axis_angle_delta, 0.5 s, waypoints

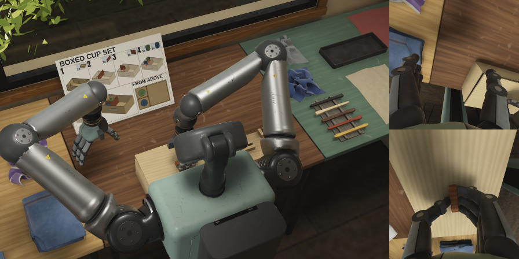R 362 -66 133, -2 0 -100, -100 -1 2, 10, tips 0 -14 144, 23 14 146, 0 14 146, -23 14 146. L 482 199 195, 1 -1 -100, 23 -97 1, 126, tips 0 76 145, 23 -74 147, 0 -74 147, -23 -74 147. Base. Camera -525 382 1554, 55 -30 -78, -42 -91 5

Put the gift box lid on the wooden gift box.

right position: 0.0 0.1 -0.8; gripper: 0.0; thumb: 0.0 1.9 -0.9; index: 0.0 -1.1 -0.4; middle: 0.0 -1.1 -0.5; ring: 0.0 -1.1 -0.4
left position: 0.0 0.0 0.0; rotation: 1.00 0.03 0.08 0.1; thumb: 0.0 0.0 0.0; index: 0.0 0.0 0.0; middle: 0.0 0.0 0.0; ring: 0.0 0.1 0.0
base: 0.0 0.0 0.0
